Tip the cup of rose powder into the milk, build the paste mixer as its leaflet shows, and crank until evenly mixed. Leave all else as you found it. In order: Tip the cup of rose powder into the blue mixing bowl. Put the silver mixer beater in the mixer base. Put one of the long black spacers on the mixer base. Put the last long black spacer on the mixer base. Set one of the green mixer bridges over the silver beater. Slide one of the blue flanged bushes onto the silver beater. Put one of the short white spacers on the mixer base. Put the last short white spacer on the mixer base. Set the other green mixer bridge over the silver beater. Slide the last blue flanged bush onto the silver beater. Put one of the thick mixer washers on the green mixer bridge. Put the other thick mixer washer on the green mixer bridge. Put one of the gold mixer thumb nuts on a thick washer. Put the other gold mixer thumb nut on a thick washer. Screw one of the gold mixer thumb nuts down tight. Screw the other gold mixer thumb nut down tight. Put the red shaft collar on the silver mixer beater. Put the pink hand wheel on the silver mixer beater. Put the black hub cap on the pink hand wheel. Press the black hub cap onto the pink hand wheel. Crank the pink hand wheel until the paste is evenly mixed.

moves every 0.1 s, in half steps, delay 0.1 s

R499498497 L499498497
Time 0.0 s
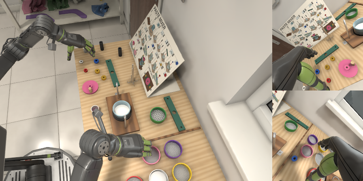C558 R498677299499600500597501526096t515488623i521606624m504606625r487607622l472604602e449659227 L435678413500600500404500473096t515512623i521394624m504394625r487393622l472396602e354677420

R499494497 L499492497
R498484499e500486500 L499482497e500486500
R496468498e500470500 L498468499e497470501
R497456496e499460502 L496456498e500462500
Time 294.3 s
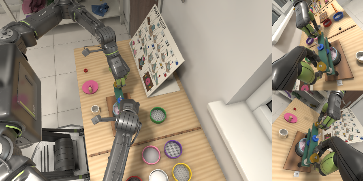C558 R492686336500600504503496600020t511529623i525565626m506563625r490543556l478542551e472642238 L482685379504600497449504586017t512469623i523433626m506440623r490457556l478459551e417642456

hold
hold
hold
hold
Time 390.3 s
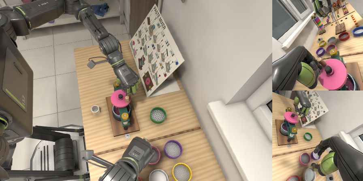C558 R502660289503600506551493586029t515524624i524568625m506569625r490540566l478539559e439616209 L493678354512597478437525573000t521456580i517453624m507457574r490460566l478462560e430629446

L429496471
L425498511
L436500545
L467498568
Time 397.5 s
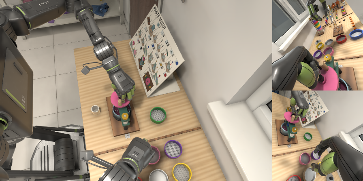C558 R502660289503600506551493586029t515524624i524568625m506569625r490540566l478539559e439616209 L486678350513597478437525573000t521456580i518454624m507457574r490460566l478462560e431625446

L436498545
L467500568
L503500573i499498501
L540498558
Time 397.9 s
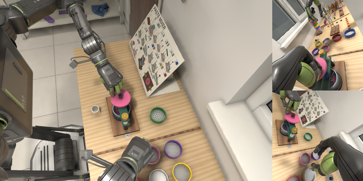C558 R501660290503600506550493586029t515524624i524568625m506569625r490540566l478539559e439616209 L478678361513597477437526573000t521456580i518455624m507457574r490460566l478462560e421624454

L566498532
L572498492i499497501
L561498456
L526496432e555500457
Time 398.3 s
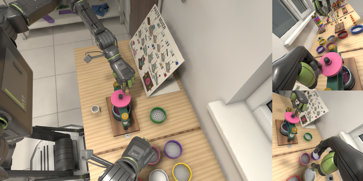C558 R502660290503600506551493586029t515524624i524568625m506569625r490540566l478539559e439616209 L493678362512597477437525573000t521456580i517452625m507457574r490460566l478462560e428620449

L490496427
L452498446
L433498472
L455496492i500501500
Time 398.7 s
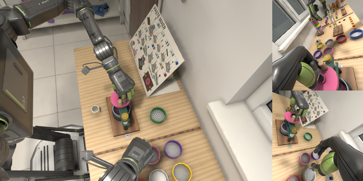C558 R501660289503600506551493586029t515524624i524568625m506569625r490540566l478539559e439617209 L486678350513597478437525573000t521456580i517451625m507457574r490460566l478462560e431623446

L484498500
hold
Li500501500
hold
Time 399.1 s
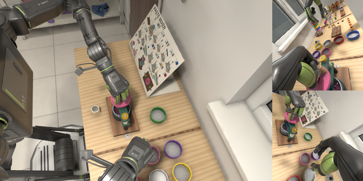C558 R502660290503600506550493586029t515524624i524568625m506569625r490540566l478539559e439617209 L485678350513597477436525573000t521456580i517451625m507457574r490460566l478462560e431624446

hold
hold
hold
hold
